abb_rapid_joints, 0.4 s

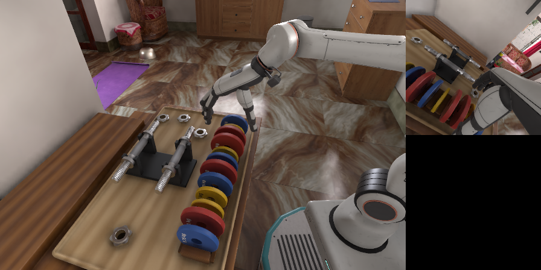R joints 36 -17 110 -2 61 -40, 471 -224 138, 0 0 -100, 95 -31 0, 130, tips 31 -15 176, 30 134 178, 6 138 178, -18 139 173, -39 140 150. Torso joints 221. Base. Camera 543 379 596, 2 -76 -65, -100 1 -4
MoveAbsJ [36.4,-17.3,110.3,-2.4,61.2,-40.0], vmax, fine, tool0;
g_MoveTo 130.5;
Set_thumb [31.2,-15.4,175.7];
Set_index [29.8,134.4,178.4];
Set_middle [5.7,138.4,177.9];
Set_ring [-17.7,138.6,172.7];
Set_little [-39.4,139.5,149.8];
Set_torso [221.3];
Set_base [0.0,0.0,0.0];

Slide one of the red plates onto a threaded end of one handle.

MoveAbsJ [37.8,-16.5,117.8,3.3,52.1,-42.0], vmax, fine, tool0;
g_MoveTo 130.7;
Set_thumb [31.1,-15.5,175.8];
Set_index [29.7,134.6,178.4];
Set_middle [5.8,138.0,177.9];
Set_ring [-17.7,138.9,172.6];
Set_little [-39.3,138.9,150.5];
Set_base [0.0,0.1,0.0];
